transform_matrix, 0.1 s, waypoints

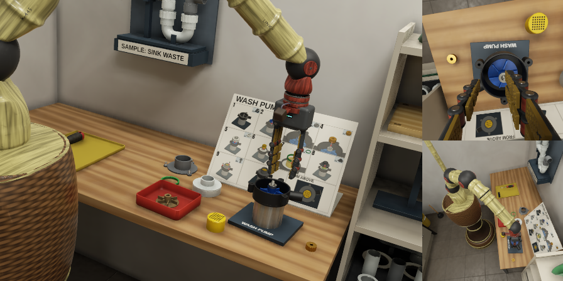R 479 -540 187, 0 0 -100, 18 98 0, 42. Base. Camera -635 -738 666, 88 32 -36, 38 -92 11
matrix: -0.984 0.177 -0.002 0.479 0.177 0.984 0.003 -0.540 0.002 0.003 -1.000 0.187; gripper: 0.042
base: 0.000 0.000 0.000

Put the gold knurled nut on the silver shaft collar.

matrix: -0.982 0.188 -0.006 0.466 0.188 0.982 0.006 -0.589 0.007 0.004 -1.000 0.187
base: 0.000 -0.001 0.000
